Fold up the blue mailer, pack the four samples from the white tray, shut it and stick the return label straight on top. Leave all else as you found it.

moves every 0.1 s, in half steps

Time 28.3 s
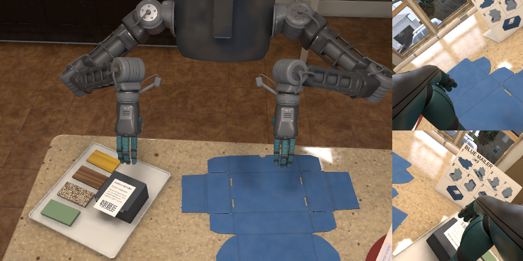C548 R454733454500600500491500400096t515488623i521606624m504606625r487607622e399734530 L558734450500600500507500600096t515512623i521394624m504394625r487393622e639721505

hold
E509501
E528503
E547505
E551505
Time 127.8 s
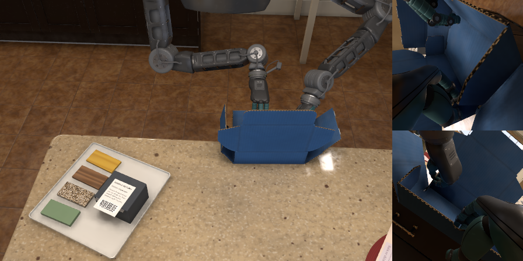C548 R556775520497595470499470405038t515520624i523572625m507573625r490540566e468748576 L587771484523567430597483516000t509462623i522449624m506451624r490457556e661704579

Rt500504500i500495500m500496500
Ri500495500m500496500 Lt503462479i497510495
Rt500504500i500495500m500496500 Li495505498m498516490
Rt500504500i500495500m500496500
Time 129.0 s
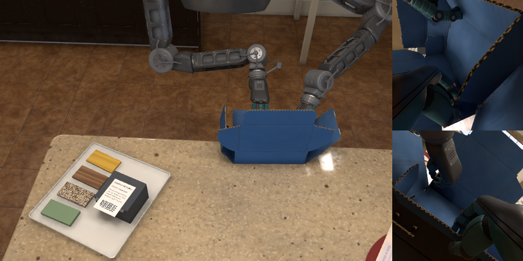C548 R556775520497595470499470405013t515533624i524564625m507560625r490540566e468748576 L587771484523567430597483516000t510462623i524448624m505451624r490457556e661704579

Rt500504500 Li496514493
Rt500504500i500501500
Rt500504500 Li498516492
Rt500504500 Li500518491
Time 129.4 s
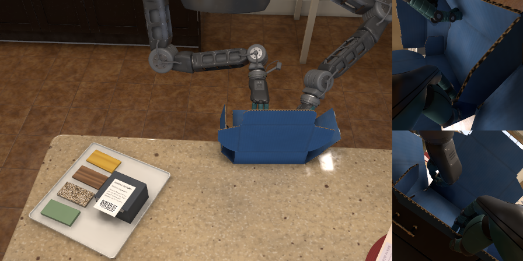C548 R556775520497595470499470405010t515538624i524565625m507562625r490540566e468748576 L587771485523567430597483516000t509462623i519449624m505450624r490457556e661704578

Rt500504500i500501500
Rt500504500
Rt501506498i500497500m499496499r500500499 Lt506462479i498515492
Rt502515494i499491498m499491497r500500497
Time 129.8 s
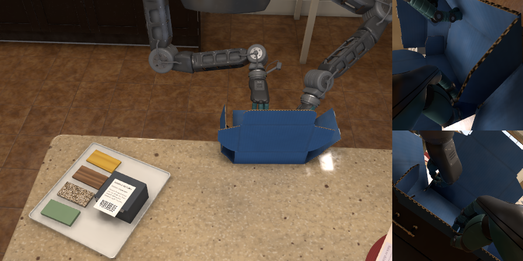C548 R556775520497595470499470405005t515543624i524565625m506562625r490540566e468748576 L587771484523567430597483516000t509462623i522449624m505451624r490457556e661704578

Rt503522488i498487496m499487494
Rt503522488i498489496m499486494r500500497
Rt502521489r500500497 Lt507462479i499516492
Rr500500497
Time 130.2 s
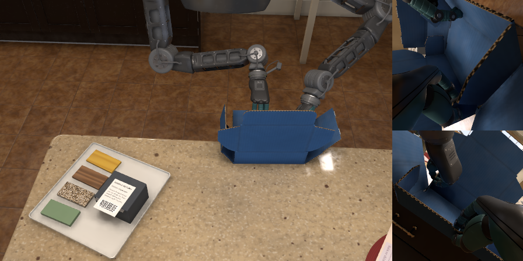C548 R556775520497595469499469405000t516546622i523560624m506560625r490540562e468748576 L587771484523567430597483516000t509462623i521449624m505451624r490457556e661704578

Rm500486494r500500497
Rr500501497
hold
R498500502504502500500
